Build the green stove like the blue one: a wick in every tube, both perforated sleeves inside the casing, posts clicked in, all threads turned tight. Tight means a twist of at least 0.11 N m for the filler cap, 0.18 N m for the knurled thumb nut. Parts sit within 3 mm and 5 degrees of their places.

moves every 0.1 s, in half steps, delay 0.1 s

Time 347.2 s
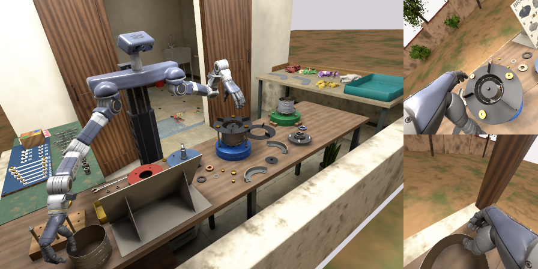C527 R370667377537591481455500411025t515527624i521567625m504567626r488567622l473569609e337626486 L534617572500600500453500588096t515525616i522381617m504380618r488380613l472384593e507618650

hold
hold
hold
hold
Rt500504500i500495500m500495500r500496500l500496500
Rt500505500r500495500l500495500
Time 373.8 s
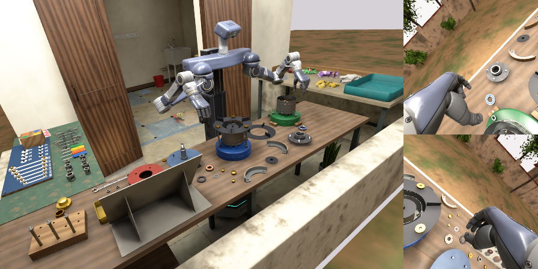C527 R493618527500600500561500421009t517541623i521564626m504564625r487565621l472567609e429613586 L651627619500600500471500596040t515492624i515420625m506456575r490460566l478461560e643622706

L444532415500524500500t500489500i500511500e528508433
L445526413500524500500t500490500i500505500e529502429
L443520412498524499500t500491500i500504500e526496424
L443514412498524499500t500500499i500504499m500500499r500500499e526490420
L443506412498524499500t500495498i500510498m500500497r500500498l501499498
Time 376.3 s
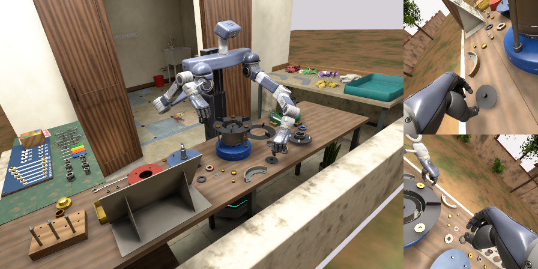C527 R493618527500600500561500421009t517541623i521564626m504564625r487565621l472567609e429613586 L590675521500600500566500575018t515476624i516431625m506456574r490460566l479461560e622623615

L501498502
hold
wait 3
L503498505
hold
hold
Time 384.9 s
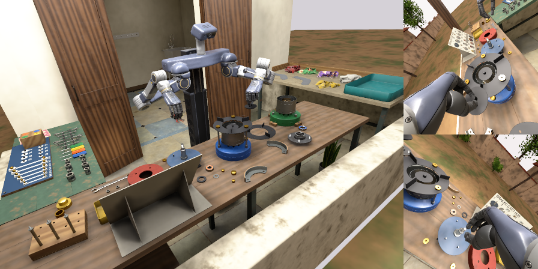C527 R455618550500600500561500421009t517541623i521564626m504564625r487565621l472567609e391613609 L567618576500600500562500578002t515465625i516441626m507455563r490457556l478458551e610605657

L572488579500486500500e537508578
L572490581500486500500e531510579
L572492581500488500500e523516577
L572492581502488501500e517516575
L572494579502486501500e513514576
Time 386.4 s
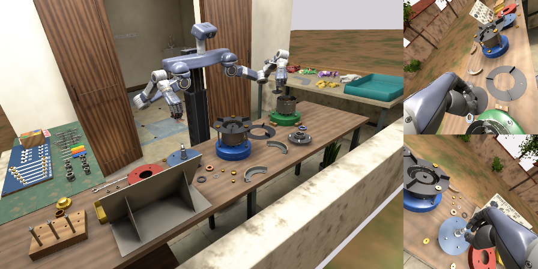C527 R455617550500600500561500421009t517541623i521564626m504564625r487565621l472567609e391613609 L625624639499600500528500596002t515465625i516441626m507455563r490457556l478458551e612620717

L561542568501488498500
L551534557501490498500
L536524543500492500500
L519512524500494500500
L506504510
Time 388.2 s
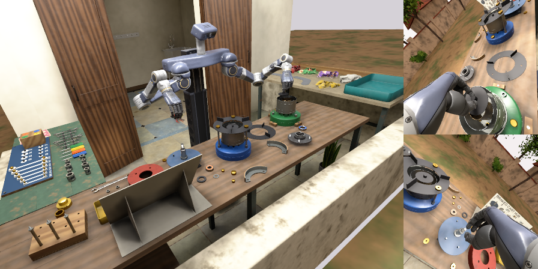C527 R455617550500600500561500421009t517541623i521564626m504564625r487565621l472567609e391613609 L641634652499600499519501598002t515465625i516441626m507455563r490457556l478458551e607625724

L531524500e503498497
L516530500
L503530503498500499500
L498528501
L498524501
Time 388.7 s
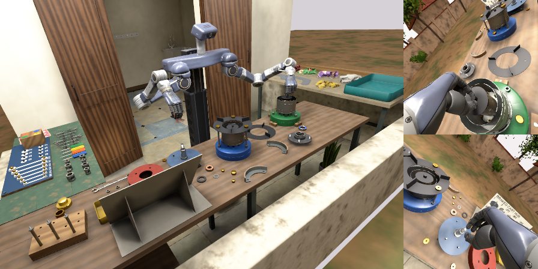C527 R456617550500600500561500421009t517541623i521564626m504564625r487565621l472567609e391613609 L645642652498600498519503598002t515465625i516441626m507455563r490457556l478458551e606628723

L498514501
L499504502
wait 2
Lt501493498i501507498
Lt500498499i500502499
Lt500501500i500499500
Lt500503500i500498500
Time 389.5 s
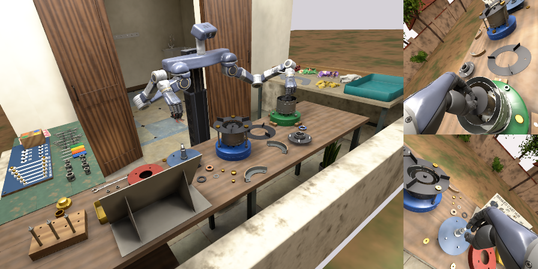C527 R455618550500600500561500421009t517541623i521564626m504564625r487565621l472567609e391613609 L645643652498600498519502598002t515465625i516440626m507455563r490457556l478458551e605629723

Lt500504500i500497500
Lt500505500i499496499
Lt500511500i499493500m500502503r500502503l501502503
Lt500512500m500501504r500501503l500501503
Lt501511500m500501507r500502506l500501504
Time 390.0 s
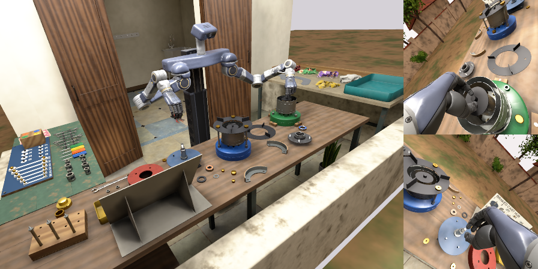C527 R455618550500600500561500421009t517541623i521564626m504564625r487565621l472567609e391613609 L645643652498600498519502598011t515471624i515433626m507456565r490458558l478459553e605629723

Lt501508501i500499500m500500506r500500504l500501502
Lr500500504l500500502
Lm500500502r500500502l500500502
Lm500500502r500500502
Lt500503500m500500502r500500502l501500502
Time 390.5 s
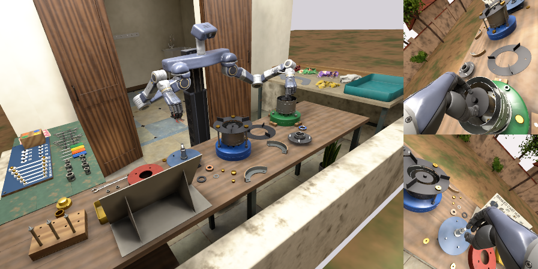C527 R455618550500600500561500421009t517541623i521564626m504564625r487565621l472567609e391613609 L645643652498600498519502598018t515477624i515432626m507457573r490459564l478460557e605629723

Lt500502500m499500502
L499500504t500501500i500502499r500501501l501501502
L499484504t500495499i500506498m500500499r500501499l501501500
L497466503500498500500t501491499i501509498m500500497r500500497l500500498
L491444504500486500500t500492499m500500497r500500497l501500497
L481430507500472500500m500500497r500500497e503476519
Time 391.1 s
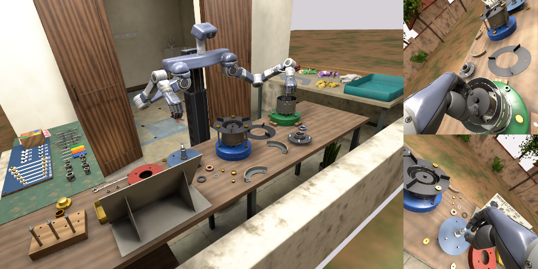C527 R456617550500600500561500421009t517541623i521564626m504564625r487565621l472567609e391613609 L645638652498600498517502598008t516471623i516439624m506457571r490459564l479460557e606626723

L471426515502458499500t499505501i499492502m500500502r500500502l500501503
L460434518502450499500m500500502r500500502l500501503
L448452523502446499500m500500502r500500502l500500502
L439470527502448501500m500500502r500500502l500500501
L444472524502454501500
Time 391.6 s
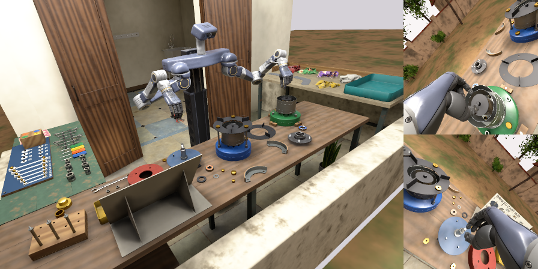C527 R455617550500600500561500421009t517541623i521564626m504564625r487565621l472567609e391613609 L635622657501600499475501597015t515474624i515432626m506457572r490460565l479461559e603624732

L458468518502462501500e496480522
L477478510502478501500m500499501e502478515
L492492506499492502500
hold
hold
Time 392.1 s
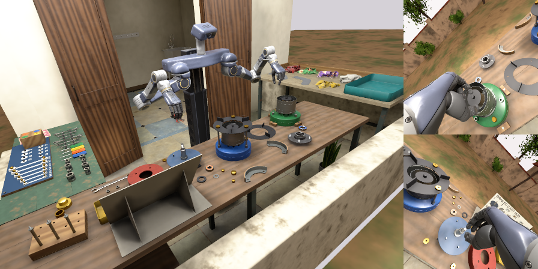C527 R455618550500600500561500421009t517541623i521564626m504564625r487565621l472567609e391613609 L627617660500600500454500589016t515475624i515432626m506456574r490460566l478461560e602621735

L498500501
hold
hold
hold
B500498500
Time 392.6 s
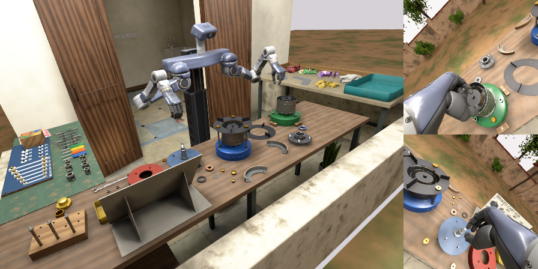C527 R455617550500600500561500421009t517541623i521564626m504564625r487565621l472567609e391613609 L627617660500600500454500589016t515475624i515432626m506456575r490460566l478461560e602621735

B501493500
B502485500
B502476500
B503468500
B504461499
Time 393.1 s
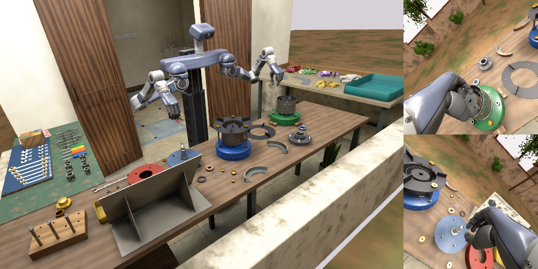C527 R448617544500600500561500421009t517541623i521564626m504564625r487565621l472567609e384614603 L620618654500600499454500589016t515475624i515432626m506456575r490460566l478461560e595621729

B505455499
B506449500
B506444500
B506439499
B507435499
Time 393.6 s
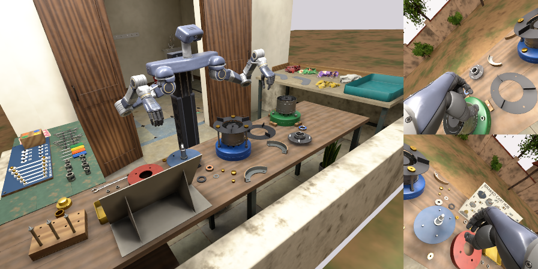C527 R426617526500600500561500421009t517541623i521564626m504564625r487565621l472567609e361613585 L598618635500600499454500589016t515475624i515432626m506456575r490460566l478461560e572621711

B508433500
B508431500
B507430499
B507430499
B507432499
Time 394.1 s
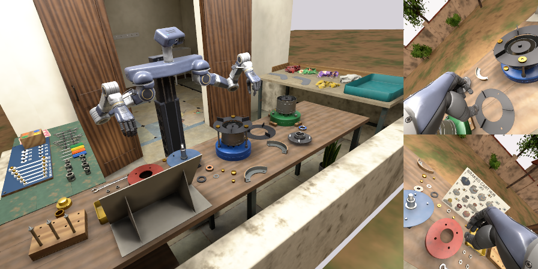C527 R395618502500600500561500421009t517541623i521564626m504564625r487565621l472567609e331613561 L568617611500600500454500589016t515475624i515432626m506456575r490460566l478461560e543621687

B507434500
B507437500
B507440500
B506445499
B505451499
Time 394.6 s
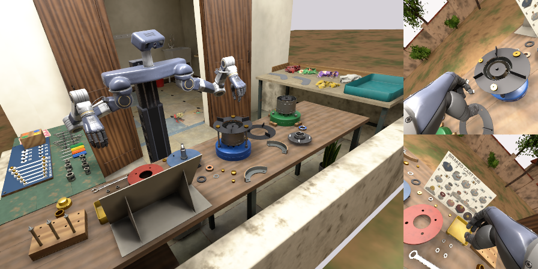C527 R369618481500600500561500420009t517541623i521564626m504564625r487565621l472567609e305613540 L541617589500600500454500589016t515475624i515432626m506456575r490460566l478461560e517621665

B505457499
B504464500
B503471500
B502479500
L503500505 B501487500
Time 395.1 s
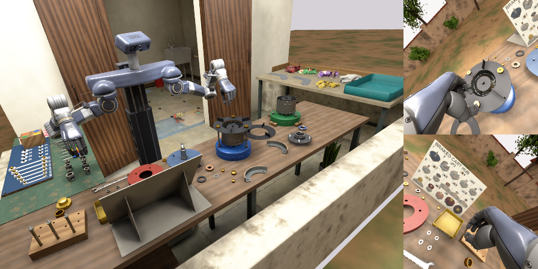C527 R354618469500600500560500420009t517541623i521564626m504564625r487565621l472567609e290613529 L526617578500600500454500589016t515475624i515432626m506456575r490460566l478461560e502621654

hold
L503500505500500500500
hold
hold
hold
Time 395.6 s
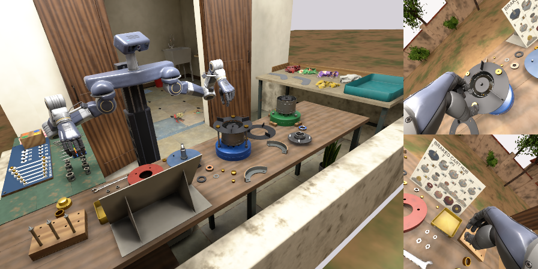C527 R354617469500600500561500420009t517541623i521564626m504564625r487565621l472567609e289613528 L526617578500600500454500589016t515475624i515432626m506456575r490460566l478461560e502621653

hold
Rt500498500i500502500
Rt499487503i499512502m500493494r501495498l500499500
Rt498469504i497523502m501481476r502482485l503487495
Rt499461502i496533499m501482462r503474463l507474479
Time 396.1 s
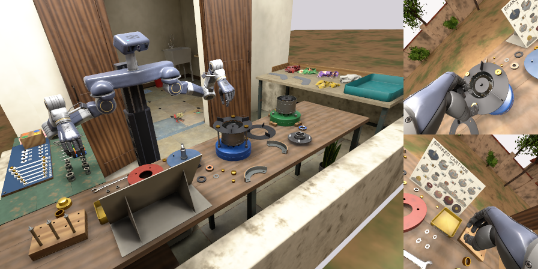C527 R353617469500600500561500420024t516527626i520578628m504554615r488557616l473563608e289613528 L526617577500600500454500589016t515475624i515432626m506456575r490460566l478461560e501621653

Rt499464498i495525497m502491463r502482453l507474461
Rt500476496i497516496m501498476l503489462
Rt499487497l500499478
Rm500499495l500501490
Rr500500498
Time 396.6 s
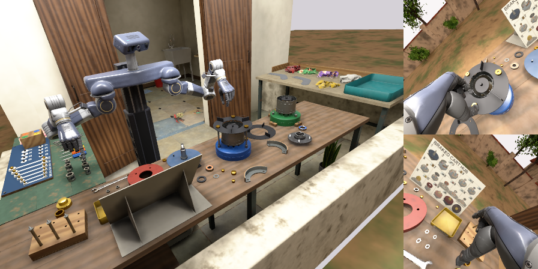C527 R353617469500600500561500420071t515488623i516605624m506544575r490539569l479539563e289613528 L526617577500600500454500589016t515475624i515432626m506456575r490460566l478461560e501621653

R499506489500502500500t500508501i499492501r500502497l500500497
R499518465500506500500t500516501i499489501
R502530438500508500500t500515501i500488501l500500499
R503536420500512500500t500512500i500487500
R502532407498514499500t500513500i500487500e521500460
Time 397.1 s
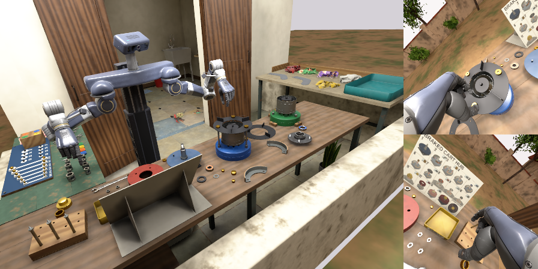C527 R354623457500600501556501417047t515505624i515590625m506543574r490540566l479539560e293615523 L526617577500600500454500589016t515475624i515432626m506456575r490460566l478461560e501621653

R502522401498514499500t500514500i500488500e523488454
R500514399498514499500t500512500i500488500
R500514399498514501500t500509500i500488500
R501524403498514501500t500508500i500493500
R501540409498516499500t500502500i500495500
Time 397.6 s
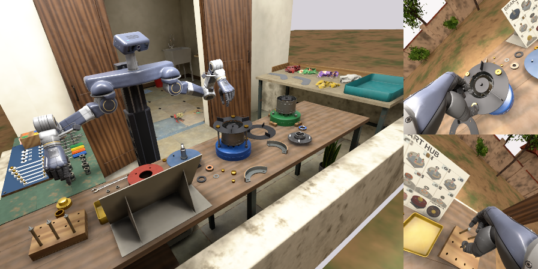C527 R354630429500600501544501410020t515523625i515571625m506543574r490540566l479539560e301612509 L526617577500600500454500589016t515475624i515432626m506456575r490460566l478461560e501621653

R501558419498516499500t500503500i500496500e533508468
R500570430498514499500t501506499i501493499r500500499e531516475
R501566442498512499500t502525492i503476492m500500498r500500497l500500498e530518479
R501554457498510501500t501508498i501492498m500501500r500500499l500500499e525516484
R499534471498508501500t499493502i499508502m500500501r500500501l500500501e517510490
